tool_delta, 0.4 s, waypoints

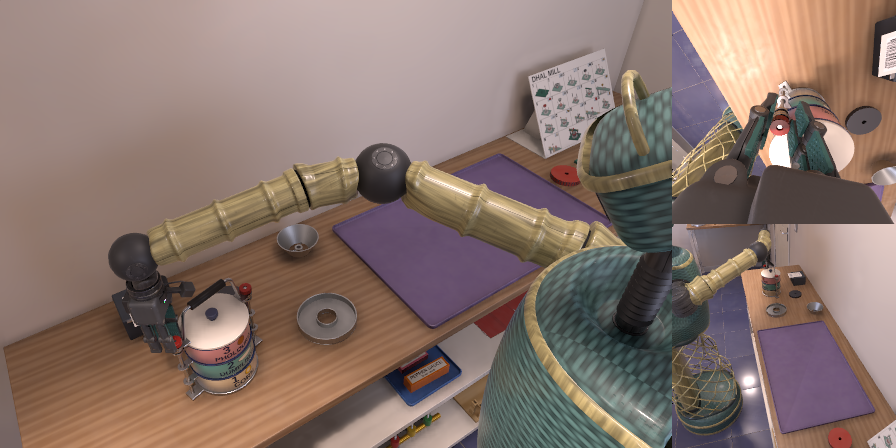R -377 877 684, 0 100 -1, 2 1 100, 27. Base. Camera 1087, -2 65 76, 100 3 0

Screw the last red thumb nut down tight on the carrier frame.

R500500500499500500510 B500500500
